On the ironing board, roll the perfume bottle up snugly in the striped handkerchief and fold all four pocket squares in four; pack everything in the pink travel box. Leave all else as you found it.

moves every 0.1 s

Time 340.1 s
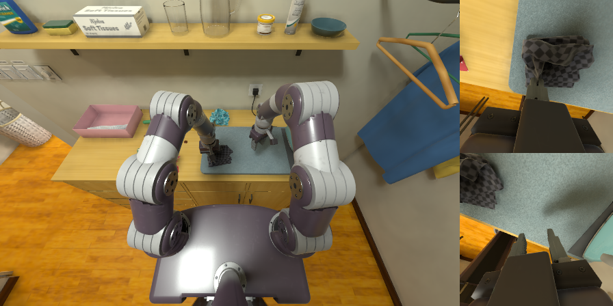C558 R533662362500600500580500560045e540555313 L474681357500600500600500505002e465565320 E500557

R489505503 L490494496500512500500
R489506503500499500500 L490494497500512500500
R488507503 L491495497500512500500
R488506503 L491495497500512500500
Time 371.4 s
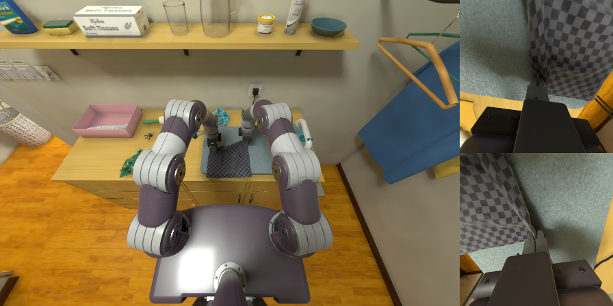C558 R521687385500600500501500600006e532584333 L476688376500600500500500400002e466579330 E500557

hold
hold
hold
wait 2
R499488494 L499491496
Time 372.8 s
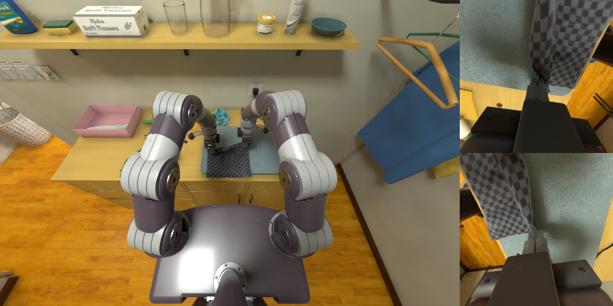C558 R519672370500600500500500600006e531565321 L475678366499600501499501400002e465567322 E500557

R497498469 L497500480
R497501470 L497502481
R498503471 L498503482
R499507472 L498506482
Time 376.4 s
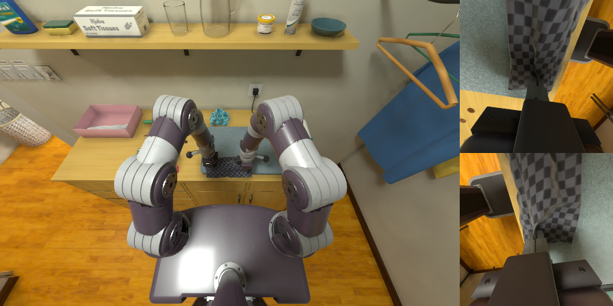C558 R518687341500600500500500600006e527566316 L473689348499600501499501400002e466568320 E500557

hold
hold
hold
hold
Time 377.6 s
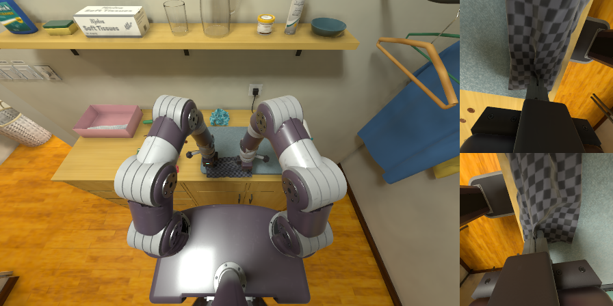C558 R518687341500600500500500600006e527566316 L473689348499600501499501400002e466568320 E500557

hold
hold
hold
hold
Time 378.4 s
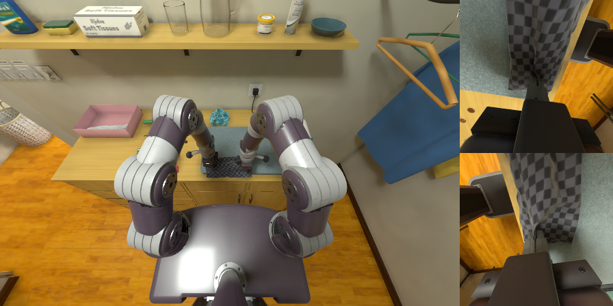C558 R518687341500600500500500600006e527566316 L473689348499600501499501400002e466568320 E500557

hold
hold
hold
hold
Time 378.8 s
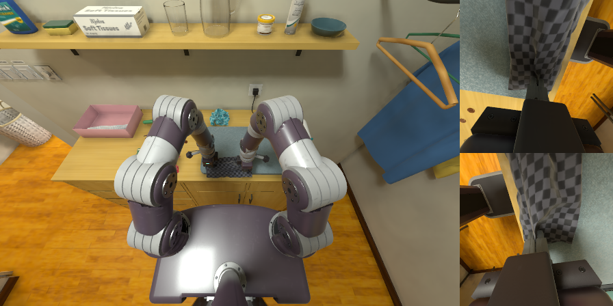C558 R518687341500600500500500600006e527566316 L473689348499600501499501400002e466568320 E500557

hold
hold
hold
hold
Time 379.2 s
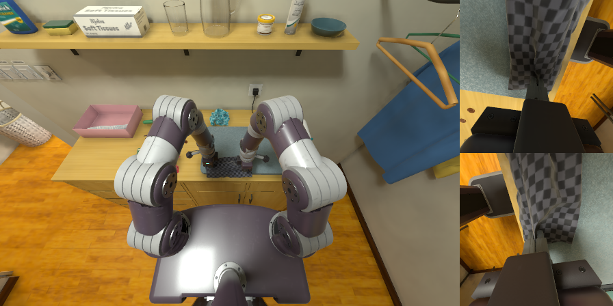C558 R518687341500600500500500600006e527566316 L473689348499600501499501400002e466568320 E500557

hold
hold
L501503499500500499500
L501505499499499499500
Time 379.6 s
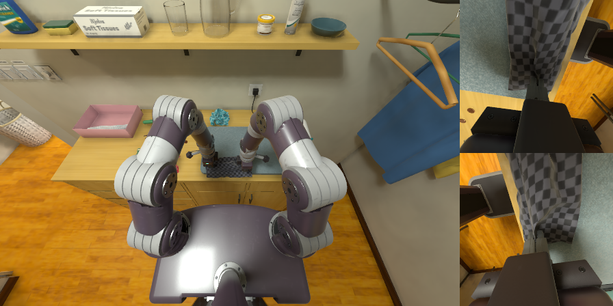C558 R518687342500600500500500600006e527566316 L473689348500600501499501400002e466568320 E500557

L501504499
hold
hold
hold
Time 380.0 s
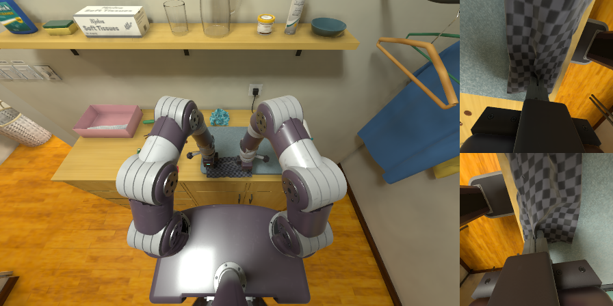C558 R518687341500600500500500600006e527566316 L473690348500600500500500400002e466569321 E500557

hold
R500499499500500500490
L500500499
hold
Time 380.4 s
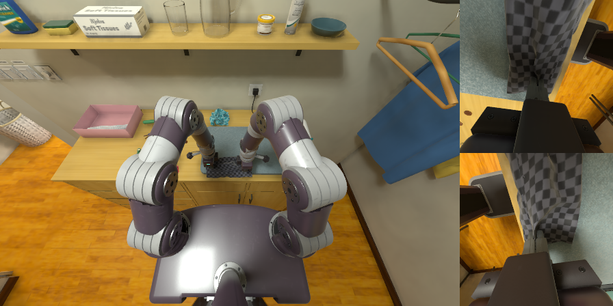C558 R518687341500600500500500600006e527566316 L473690348500600500500500400002e466569321 E500557

L500500499
L500500499500500500508
L500500497
L500500495500500500509
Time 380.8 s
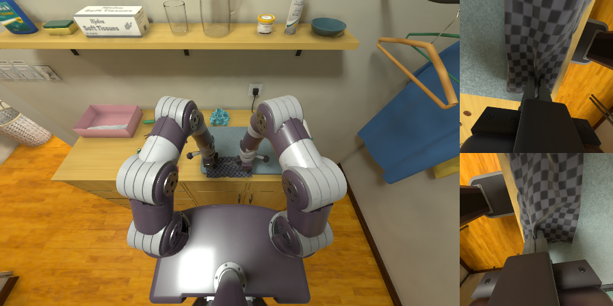C558 R518687341500600500500500600006e527566316 L473691348500600500500500400010e466569321 E500557

L500499494
L500499494500500500508
L500499494
L500499494500500500508
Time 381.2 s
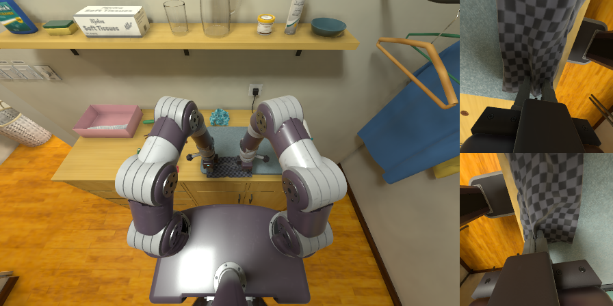C558 R518687341500600500500500600006e527566316 L473691345500600500500500400026e466569320 E500557

L500499495
L500500495500500500508
L500500494
L500499495
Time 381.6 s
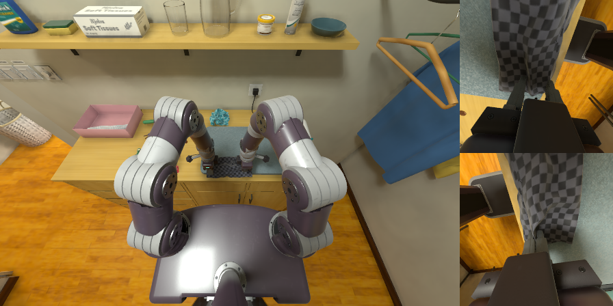C558 R518687341500600500500500600006e527566316 L473691344500600500500500400042e466568319 E500557

L500498497
L500498498
L500498499
hold
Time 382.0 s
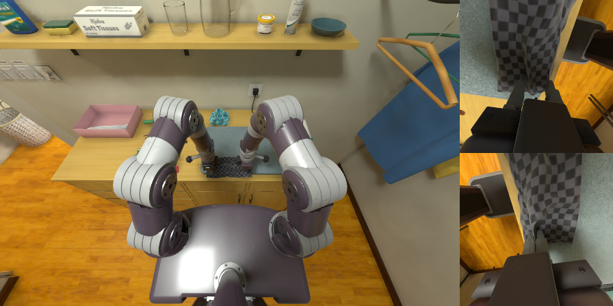C558 R518687341500600500500500600006e527566316 L473691343500600499500499400042e466568319 E500557

hold
hold
hold
hold
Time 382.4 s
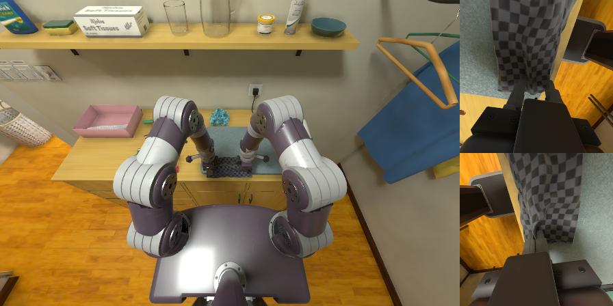C558 R518687342500600500500500600006e527566316 L473690343500600499500499400042e466568319 E500557

hold
hold
hold
hold
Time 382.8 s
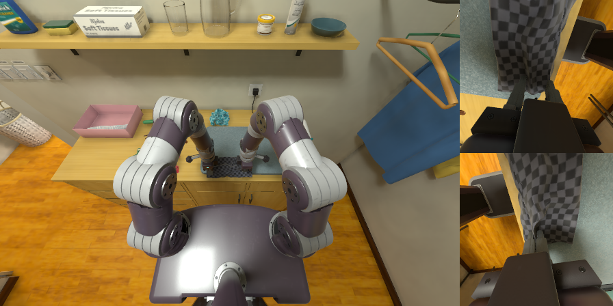C558 R518687341500600500500500600006e527566316 L473690343500600499500499400042e466568319 E500557

hold
hold
hold
R503500499 L500498499501500500505
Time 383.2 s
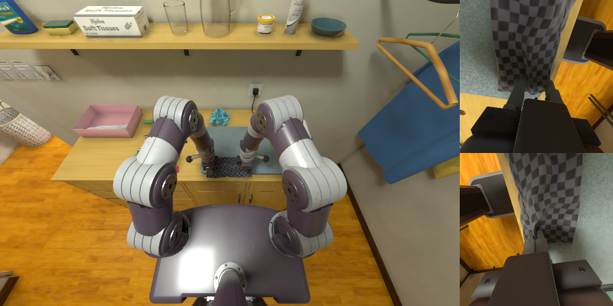C558 R518687341500600500500500600006e527566316 L473690343500600499500499400042e466568319 E500557

R506501499
R506502499501501501500 L500497499
R504502498501501500524 L500495499
R502501496500500500500 L500493499
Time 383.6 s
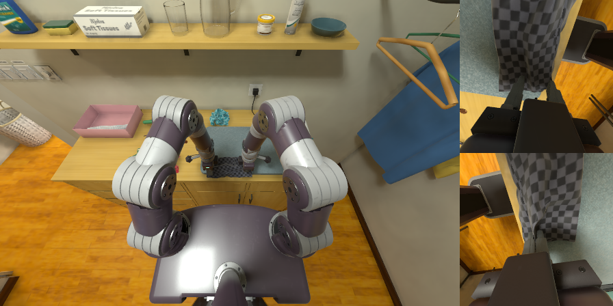C558 R520688341500600500501500600013e529566316 L473689343500600500500500400047e466567318 E500557

R500500494 L499491499500498500500
R500500492 L498489500
R500500491500500500528 L497489500500497500500
R500500491 L497490501500494500500
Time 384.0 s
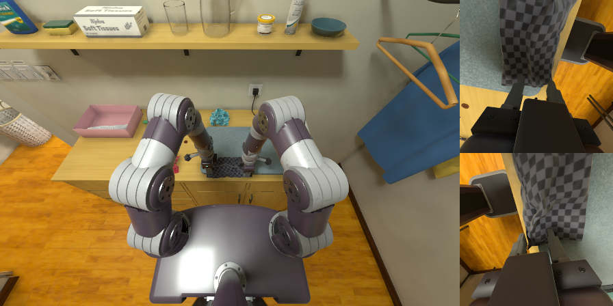C558 R521689339500600500501500600058e529566316 L472685343500600500503500400047e465564316 E500557

R500500492 L497491502500492500500
R500499494 L496492502500491500500
R500499494 L496492502500490500500
R500499493 L496493502500489500500
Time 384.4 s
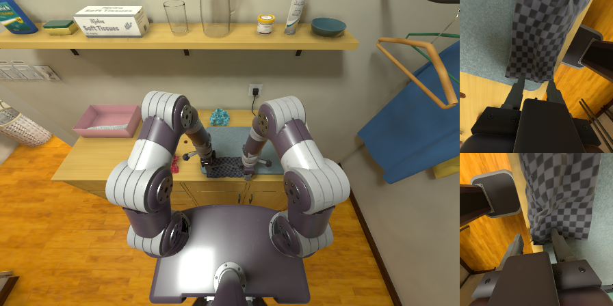C558 R521689336500600500501500600058e528565315 L471682345500600500516500401047e464561315 E500557

R500500492 L497494502500489500500
R500500491 L498495503500489500500
R500499490 L498496503500489500500
R500499488 L498496502500489500500
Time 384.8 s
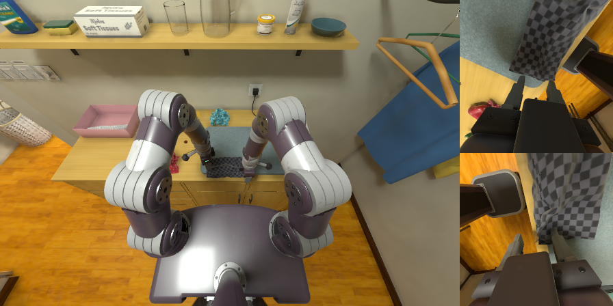C558 R521689333500600500501500600058e528565314 L470680346500600500532500405047e463560315 E500557

R500499487 L498496502500489500500
R500499486 L498497502500488500500
R500499487 L498498502500488500500
R501500491 L499498502500489500500
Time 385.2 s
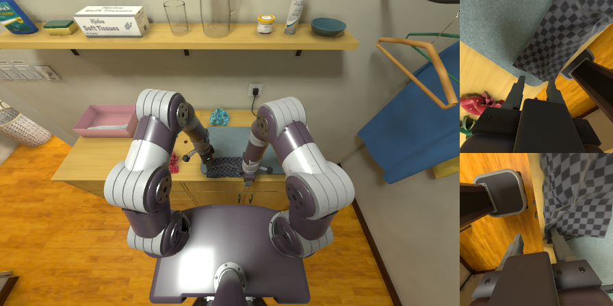C558 R521689328500600500501500600058e527564312 L469679347500600500548500412047e462560315 E500557

R502499494500501500492 L500498502500489500500
R503495497500505500500 L500498501500488500500
R505490499500509500500 L500498500500488500500
R509482501500511500500 L500498500500489500500
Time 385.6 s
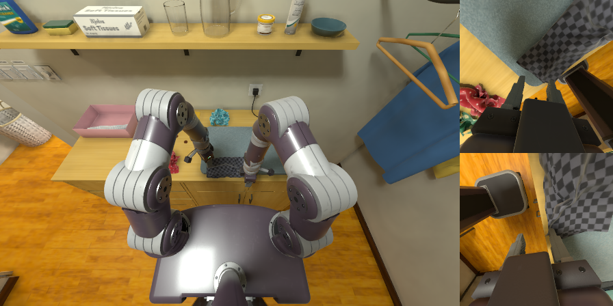C558 R522687326500600500508500600050e528562310 L469679348500600500563500422047e462560315 E500557

R513475503500512500500 L500498500500489500500
R515470505500512500500 L501498499500488500500
R515470506500511500500 L501498499500489500500
R510480504500507499500 L500499499500494500500
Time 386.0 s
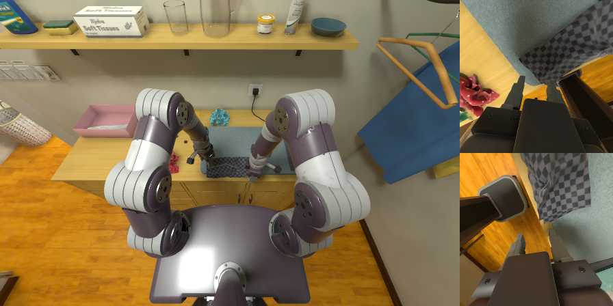C558 R527675328499600501524500597050e535553304 L469678348500600500575500434047e462560315 E500557

hold
hold
hold
R491500505500497500460
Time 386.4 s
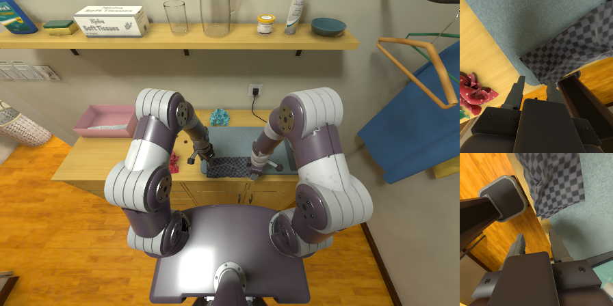C558 R528674329500600500527500596050e535552303 L469678348500600500576500435047e462560315 E500557

R482501511500495500500
R477503513500494500500
R476505513500494500500
R476506513500494500500
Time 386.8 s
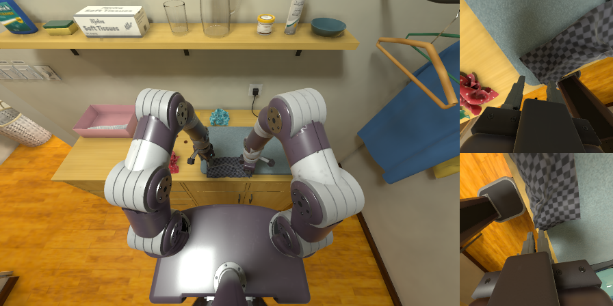C558 R520675334500600500519500598010e530555307 L469678348500600500576500435047e462560315 E500557

R475508512500494500500
R472511512500493501500
R469514513500492501503
R472516511500491501503
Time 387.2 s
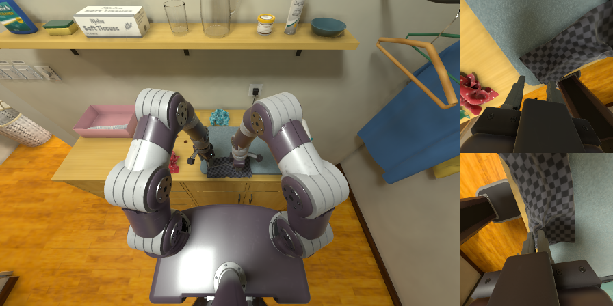C558 R508680340501600499509501600012e522561311 L469678348500600500576500435047e462560315 E500557

R477517508501491501496
R486516504501494501500
R495514500
R499512499 L501499499
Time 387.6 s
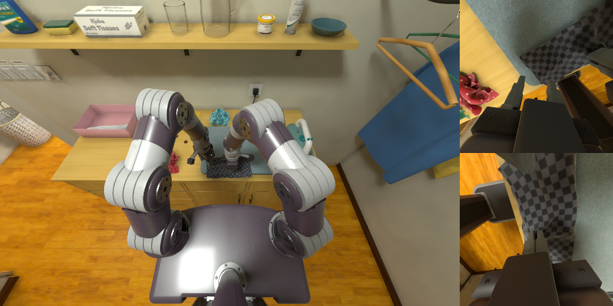C558 R501687342500600499500501600006e517568315 L469678348500600500576500435047e462560315 E500557

R500511499
R500506499
hold
hold
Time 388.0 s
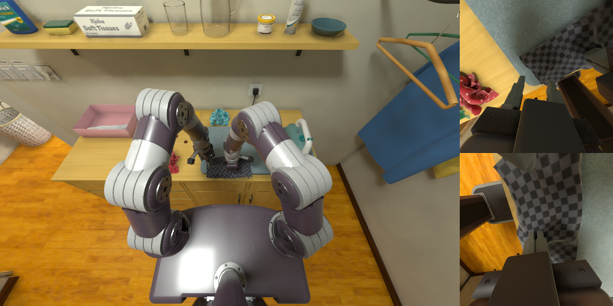C558 R501690342500600500500500600006e516570316 L469678348500600500576500435047e462560315 E500557

hold
R500500499
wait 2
R501499499
hold
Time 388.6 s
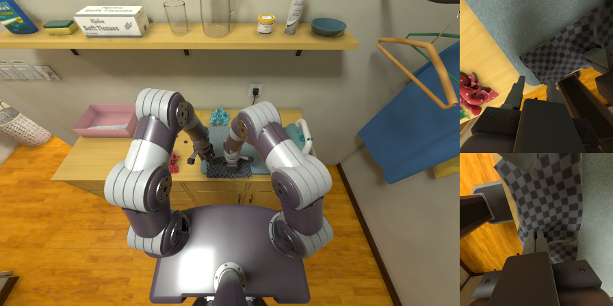C558 R501690342500600500500500600006e516570316 L469678348500600500576500435047e462560315 E500557

R501500498
R500500496
R500499493
R500499492
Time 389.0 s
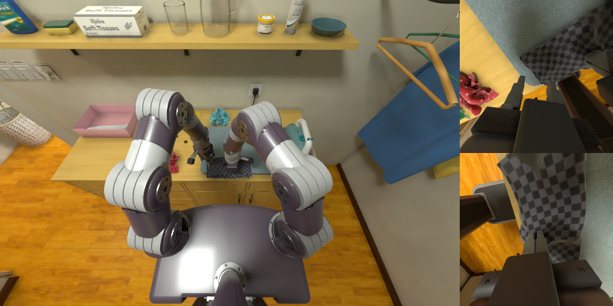C558 R501691340500600500500500600006e516570315 L469678348500600500576500435047e462560315 E500557

R500499493
R500500493
R500500492
R500499492
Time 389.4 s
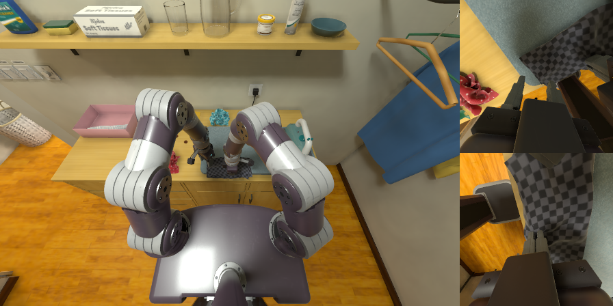C558 R501691338500600500500500600006e516569314 L469678348500600500576500435047e462560315 E500557

R501499493
hold
hold
hold
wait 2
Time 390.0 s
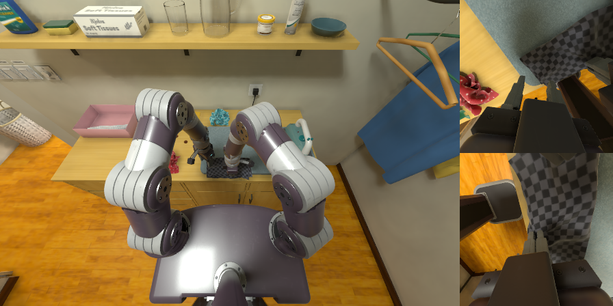C558 R501691337500600500500500600006e516569313 L469678348500600500576500435047e462560315 E500557

R501493499
R501487499
R502485499
R504487499500502500534
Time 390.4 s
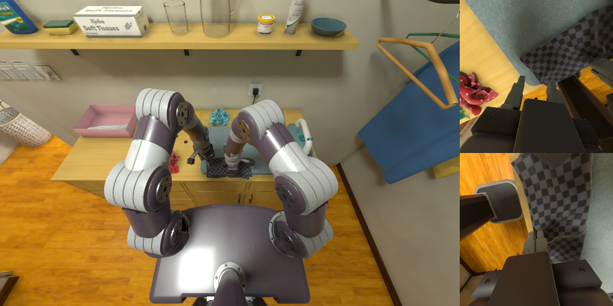C558 R502687337500600500500500600006e517566312 L469678348500600500576500435047e462560315 E500557

R506488499500506500500
R507488500500509500500
R509489501500511499500
R512489501500512499500
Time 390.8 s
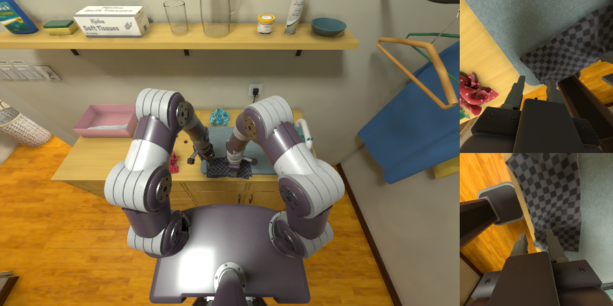C558 R505682337500600500512500599040e520562310 L469678348500600500576500435047e462560315 E500557

R516489501500512500500
R519490502500511500500
R521490503500511500500
R523491504500512500500
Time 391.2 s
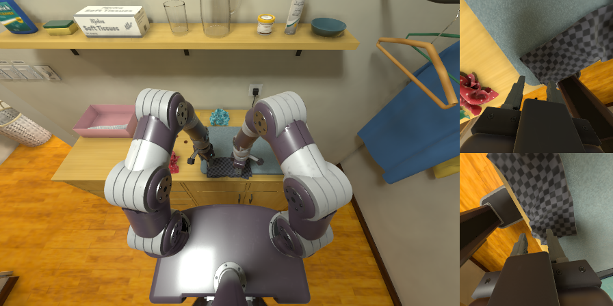C558 R512678338500600500529500596040e525558309 L469678348500600500576500435047e462560315 E500557

R526492504500512500500
R528492504500511499500
R530492504500511499500
R530494504500511499500
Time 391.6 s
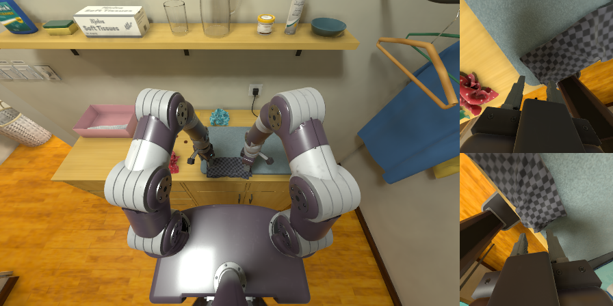C558 R524674340500600500545500589040e533555309 L469678348500600500576500435047e462560315 E500557

R519496502500507499500
R507498500
hold
hold
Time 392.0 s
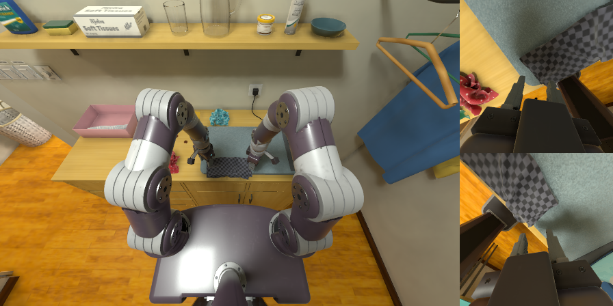C558 R528673341500600500550500586040e536555309 L469678348500600500576500435047e462560315 E500557

hold
R496502500500497500468 L504499497501494500461
R492505500500495500500 L508500495501489500500
R491506500501494500500 L509501494500488500500
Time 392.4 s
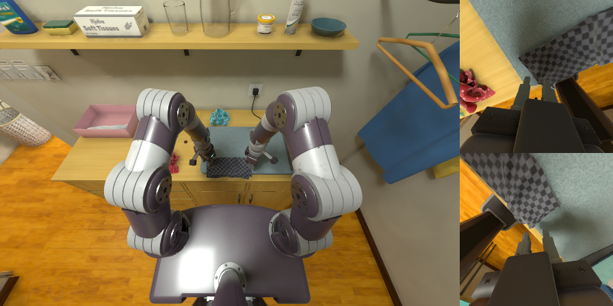C558 R527675342500600499547500588011e534556310 L470678348500600501581500441012e463560314 E500557

R492506500501494500500 L509502494500488500500
R492506499500494501500 L508503495500487500500
R492507500500494501500 L508503495500487500500
R492507500500493500500 L508504495500488500500
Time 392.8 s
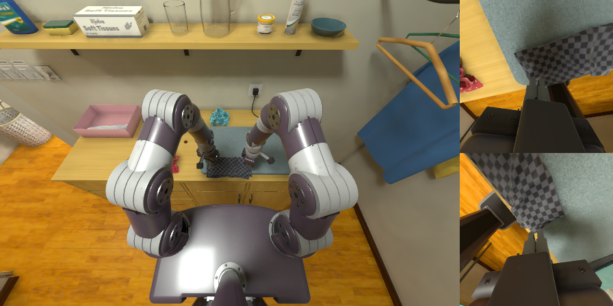C558 R523678342500600500539500592006e532558312 L474680346500600501591501458005e465560314 E500557

R493507500500494500500 L507504496500488500500
R493507500501494500500 L506504496500487500500
R494507499501494500500 L506505496500487499500
R494508499500494500500 L506505496500488499500
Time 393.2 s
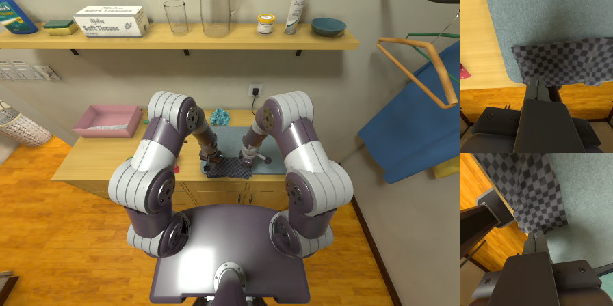C558 R520681342500600500530500595006e530561313 L477682344500600500597500476005e468562315 E500557

R494508500500494501500 L505505496500488500500
R495509499500495501500 L505507497500490500500
R496509499500496500500 L505508497500493500500
R496509499501497500500 L504508496500494500500
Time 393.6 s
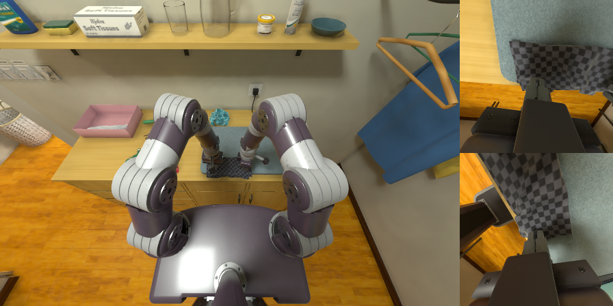C558 R518685342500600500523500597006e528564315 L479685343500600500600501490005e470564316 E500557

R496510499501497500500 L504510496500494500500
R496510499500497500500 L504511497501494500500
R497509499500497500500 L503510498501494499500
R498505499 L502506499
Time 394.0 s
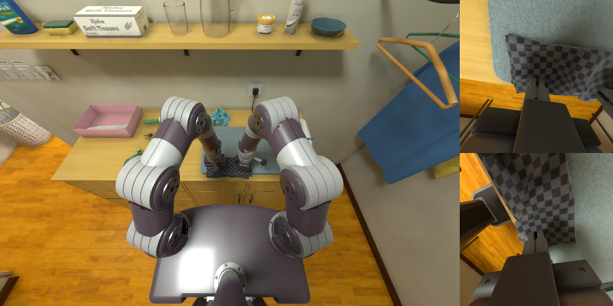C558 R517690342500600500518500598006e526568317 L480690342500600501600500499005e471568317 E500557

L501502499500499500500
hold
hold
hold
